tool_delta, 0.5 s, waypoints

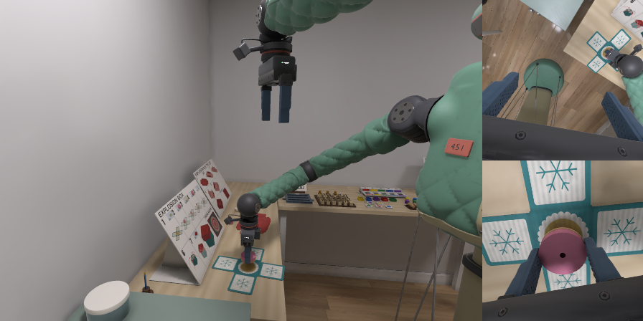R 29 552 832, 0 100 0, 12 0 99, 55. L 76 13 557, 0 100 0, -21 0 98, 110. Base. Camera 1457, 0 20 98, 100 0 0

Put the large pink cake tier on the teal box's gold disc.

R500500538500500500499 L500500500500500500500 B500500500
